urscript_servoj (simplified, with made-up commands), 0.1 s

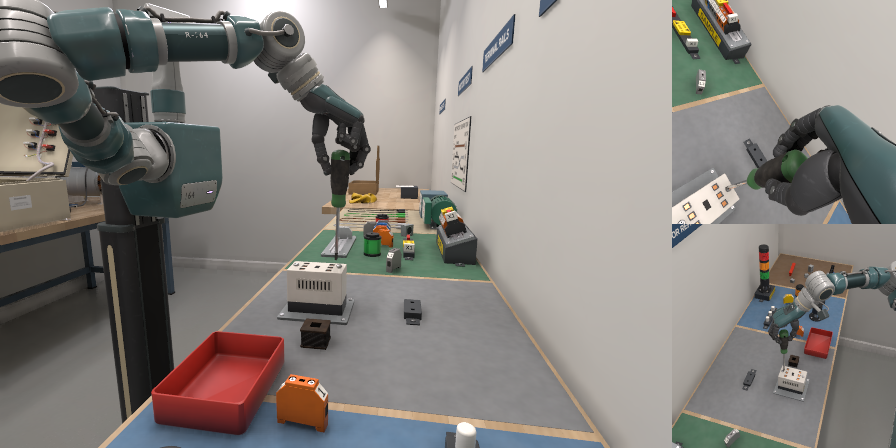R joints 127 56 -105 110 103 -61 18, 513 -123 275, 2 2 -100, 80 60 3, 24, tips 15 26 124, 23 63 124, 6 67 125, -10 43 56, -22 42 51. Torso joints 594. Base. Camera 713 -770 302, -30 94 -19, 95 30 0
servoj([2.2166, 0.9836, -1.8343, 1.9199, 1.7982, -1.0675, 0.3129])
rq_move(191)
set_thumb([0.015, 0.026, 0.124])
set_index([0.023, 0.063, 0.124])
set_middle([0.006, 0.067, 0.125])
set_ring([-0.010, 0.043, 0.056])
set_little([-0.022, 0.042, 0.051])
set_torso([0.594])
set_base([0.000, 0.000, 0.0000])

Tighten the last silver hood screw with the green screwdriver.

servoj([1.9428, 0.9719, -1.5444, 1.7415, 2.0481, -1.2102, -0.2982])
rq_move(232)
set_thumb([0.017, 0.051, 0.116])
set_index([0.022, 0.054, 0.121])
set_middle([0.006, 0.053, 0.121])
set_ring([-0.011, 0.043, 0.056])
set_little([-0.021, 0.042, 0.051])
set_base([0.000, 0.000, 0.0003])
